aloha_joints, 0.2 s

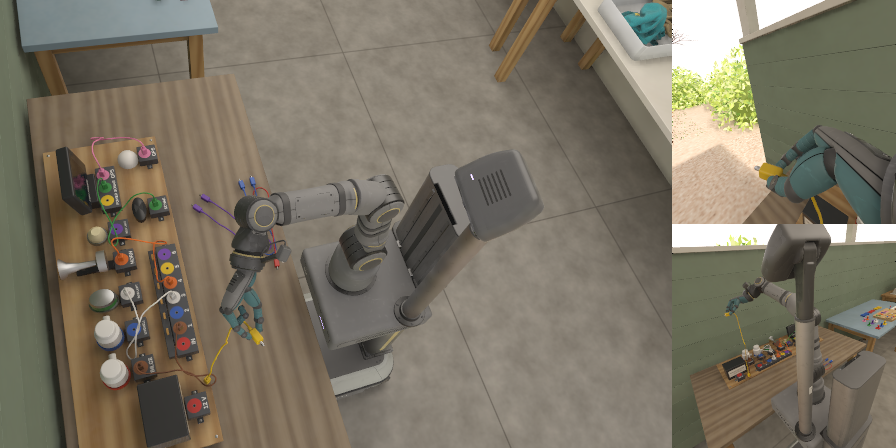R joints -3 -2 4 77 51 73 3, 420 217 544, -26 72 -64, 94 34 0, 3, tips 13 28 104, 13 50 105, 5 38 53. Torso joints 579. Base. Camera 539 504 1556, -29 -40 -87, -93 31 17
[-0.046, -0.040, 0.069, 1.351, 0.882, 1.268, 0.057, 0.04, 0.013, 0.028, 0.104, 0.013, 0.050, 0.105, 0.005, 0.038, 0.053, 0.579, 0.000, 0.000, 0.000]

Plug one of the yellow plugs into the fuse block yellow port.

[-0.037, 0.021, 0.060, 1.173, 0.865, 1.329, 0.168, 0.00, 0.015, 0.044, 0.098, 0.016, 0.036, 0.100, 0.005, 0.038, 0.053, 0.579, 0.000, 0.000, 0.000]
